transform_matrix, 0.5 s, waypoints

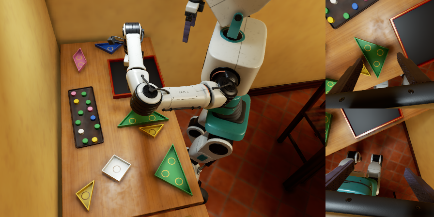R 266 -149 318, 0 0 -100, 0 -100 0, 128. L 430 178 230, 1 0 -100, 23 -97 0, 88. Base. Camera 112 950 1096, 13 -61 -79, -95 -31 8
right matrix: 1.000 0.000 -0.001 0.266 0.000 -1.000 0.002 -0.149 -0.001 -0.002 -1.000 0.318; gripper: 0.128
left matrix: 0.973 0.232 0.010 0.430 0.232 -0.973 -0.001 0.178 0.009 0.003 -1.000 0.230; gripper: 0.088
base: 0.000 0.000 0.000

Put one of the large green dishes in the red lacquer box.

right matrix: 1.000 0.000 0.000 0.266 0.000 -1.000 0.001 -0.149 0.000 -0.001 -1.000 0.318
left matrix: 0.707 0.707 -0.002 0.331 0.707 -0.707 -0.005 0.302 -0.005 0.002 -1.000 0.151; gripper: 0.020
